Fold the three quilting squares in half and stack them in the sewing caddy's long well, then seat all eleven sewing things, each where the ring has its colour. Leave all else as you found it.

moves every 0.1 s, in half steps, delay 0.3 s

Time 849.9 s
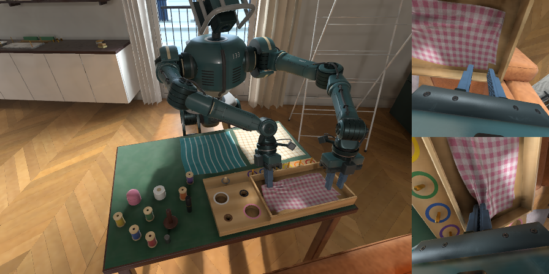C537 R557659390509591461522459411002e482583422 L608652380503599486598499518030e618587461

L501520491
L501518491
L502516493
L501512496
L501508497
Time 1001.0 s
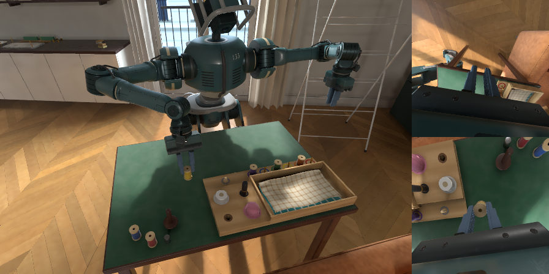C537 R492636392510595472407500464025e415573433 L633622468500600500524500403016e646588539

R585502522500482500500
R585502522499484498500
R585500520499484498500e568492477
R583502521500482500500
R583500521500484500500
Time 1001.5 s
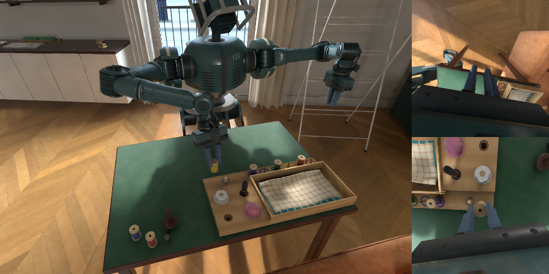C537 R513636398514596474413500451025e432572425 L633622468500600500524500403016e646589539

R583502521500484500500
R583502521499484498500
R584502522499484498500
R585500522500482500500
R585500522500482500500
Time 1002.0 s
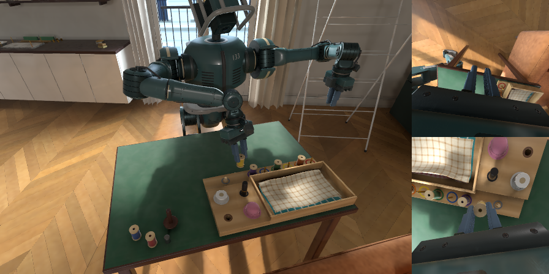C537 R539637404518596477423500436025e452572420 L633622468500600500524500403016e646589539

R583502521499484498500
R583502521499484498500e571504510
R584502522500484500500
R583500521500484500500
R583502521499482498500
